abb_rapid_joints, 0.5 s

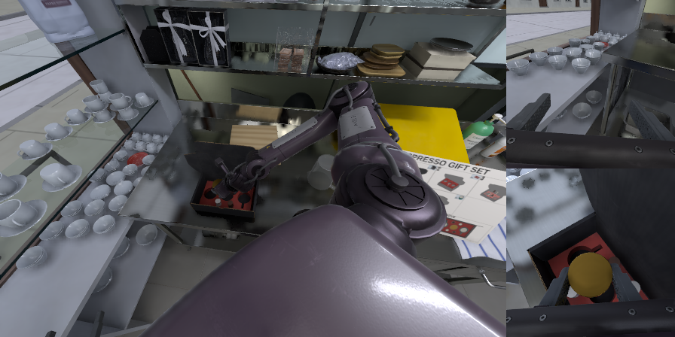R joints 83 62 -124 119 -14 -41 -73, 487 -200 969, 63 12 -77, 20 -98 0, 54. L joints -40 57 -13 94 21 25 -135, 407 373 909, 90 -33 -29, -35 -94 -4, 110. Torso joints 873. Base. Head -42 52. Camera 110 -50 1577, 46 -41 -79, -67 -74 0
T_ROB_R: MoveAbsJ [83.0,62.2,-123.8,118.7,-14.1,-41.1,-72.7], vmax, fine, tool0;
T_ROB_R: g_MoveTo 53.9;
T_ROB_L: MoveAbsJ [-40.0,56.8,-13.4,93.6,20.7,24.7,-134.8], vmax, fine, tool0;
T_ROB_L: g_MoveTo 110.0;
Set_torso [873.3];
Set_base [0.0,0.0,0.0];
Set_head [-42.0,52.0];

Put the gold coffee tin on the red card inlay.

T_ROB_R: MoveAbsJ [73.9,63.1,-123.3,114.8,-2.9,-40.6,-80.8], vmax, fine, tool0;
T_ROB_R: g_MoveTo 46.0;
T_ROB_L: MoveAbsJ [-40.0,56.8,-13.4,93.7,20.7,24.6,-134.8], vmax, fine, tool0;
Set_base [0.0,-0.2,0.0];
Set_head [-41.9,52.0];
